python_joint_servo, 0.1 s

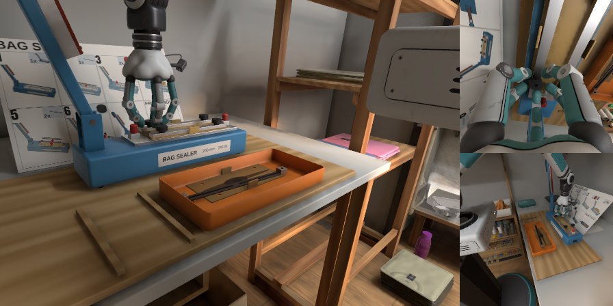R joints -22 48 85 0 48 -118, 627 234 113, 0 0 -100, -78 63 0, 35, tips 0 -26 146, 25 -8 146, 15 20 146, -15 20 146, -25 -8 147. Torso joints 785. Base. Camera 34 494 264, 72 -61 -33, -63 -78 6
arm.servo_j([-0.390, 0.833, 1.479, 0.000, 0.831, -2.067])
arm.gripper.move(0.035)
arm.move_thumb(0.000, -0.026, 0.146)
arm.move_index(0.025, -0.008, 0.146)
arm.move_middle(0.015, 0.020, 0.146)
arm.move_ring(-0.015, 0.020, 0.146)
arm.move_little(-0.025, -0.008, 0.147)
torso.move(0.785)
base.move(0.000, 0.000, 0.000)

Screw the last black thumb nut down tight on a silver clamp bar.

arm.servo_j([-0.391, 0.831, 1.481, -0.003, 0.831, -2.530])
arm.move_thumb(0.000, -0.025, 0.146)
arm.move_index(0.023, -0.007, 0.146)
arm.move_middle(0.014, 0.020, 0.146)
arm.move_ring(-0.014, 0.019, 0.146)
arm.move_little(-0.022, -0.007, 0.146)
